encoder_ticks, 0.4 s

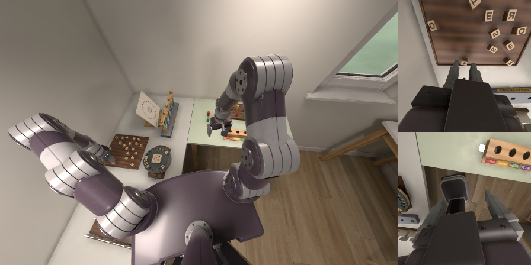R joints 4 7 34 114 0 25 -4, 358 -207 1009, 0 0 -100, 0 -100 0, 94. L joints 37 58 8 92 -1 21 -67, 401 449 863, 0 1 -100, -51 -86 -1, 27. Torso joints 785. Base. Camera 9 -15 1645, 50 -12 -86, -23 -97 0
2090,2127,2436,3341,2048,2337,2005,94,2472,2705,2140,3099,2041,2292,1282,27,785,0,0,2048

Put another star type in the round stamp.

2090,2128,2436,3340,2048,2337,2006,94,2474,2732,2144,3079,2043,2281,1280,27,784,0,0,2048
